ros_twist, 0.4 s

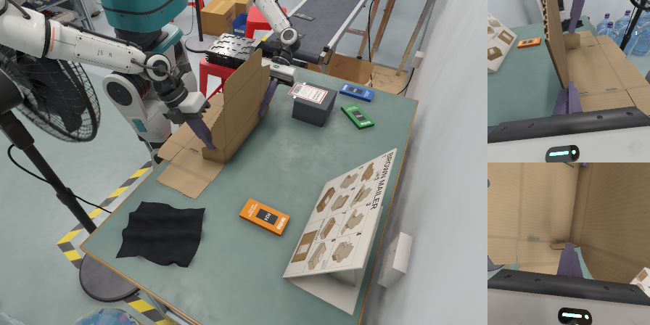R 389 -343 798, 41 11 -90, 90 -17 39, 0. L 463 -124 763, -14 -80 -58, -98 17 0, 2. Base. Camera 664 -867 1390, -21 62 -75, 95 33 0

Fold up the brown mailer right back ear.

right_twist: {linear: {x: -0.008, y: 0.002, z: 0.026}, angular: {x: 0.00, y: 0.00, z: 0.00}}
right_gripper: {position: 0.000}
left_twist: {linear: {x: 0.000, y: 0.000, z: 0.000}, angular: {x: 0.00, y: 0.00, z: 0.00}}
left_gripper: {position: 0.000}
cmd_vel: {linear: {x: 0.000, y: 0.000}, angular: {z: 0.000}}
